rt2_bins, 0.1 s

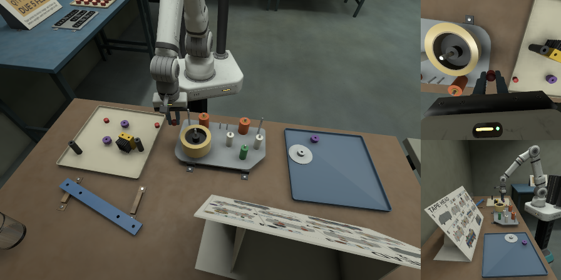R 430 -179 137, 0 -1 -100, -20 -98 1, 19. Base. Camera 980 -186 721, -59 16 -79, 24 97 2

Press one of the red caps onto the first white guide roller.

0 135 146 131 128 128 128 255 128 128 128
